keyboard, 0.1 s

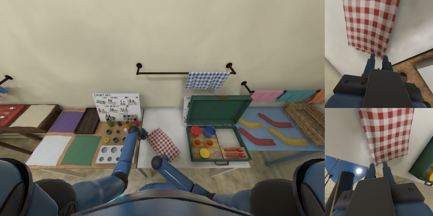R 28 904 193, 25 94 22, 72 -33 61, 24. L -145 905 396, 25 94 22, -72 34 -61, 24. Base. Head 0 50. Camera 961, 0 78 62, 100 0 0

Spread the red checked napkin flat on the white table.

R> d7 r7 w7 k1 q2 j1 L> d1 r7 s1 k1 q2 j1
